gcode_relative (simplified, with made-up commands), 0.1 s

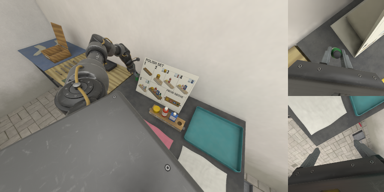R 384 -331 200, 0 0 -100, 100 0 0, 110. L 503 694 106, 34 -21 -92, -54 -84 -1, 29. Base. Camera 98 61 709, 39 49 -78, 79 -62 0

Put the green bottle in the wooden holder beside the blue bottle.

T2 G91 G1 X-12.8 Y-6.2 Z16.6 A0.0 B0.1 C3.3 S22.9
